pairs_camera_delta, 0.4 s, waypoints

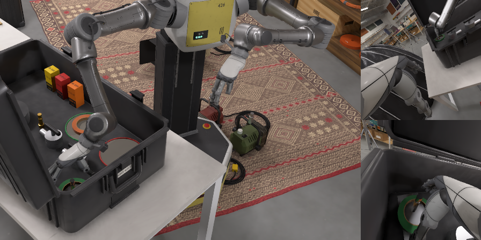R -364 217 1564, -2 91 42, -95 12 -29, 104, tips 8 -21 127, 25 119 131, 7 120 131, -12 120 128. L 152 -98 1716, -10 78 61, 48 -50 72, 104, tips 9 10 133, 26 -112 135, 7 -112 136, -11 -43 71. Camera 1316, 7 -75 -66

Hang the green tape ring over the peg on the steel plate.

R: position x=+5 y=-69 z=-53 rotation rx=+0.1 ry=+0.4 rz=-0.1 thumb thumb_x=+0 thumb_y=+4 thumb_z=+2 index index_x=+0 index_y=+0 index_z=+0 middle middle_x=+0 middle_y=+0 middle_z=+0 ring ring_x=+0 ring_y=+1 ring_z=+0 | L: position x=+0 y=+0 z=+0 grip=-1 thumb thumb_x=+0 thumb_y=+0 thumb_z=+0 index index_x=+0 index_y=+0 index_z=+1 middle middle_x=+0 middle_y=+1 middle_z=+0 ring ring_x=+0 ring_y=+0 ring_z=+0
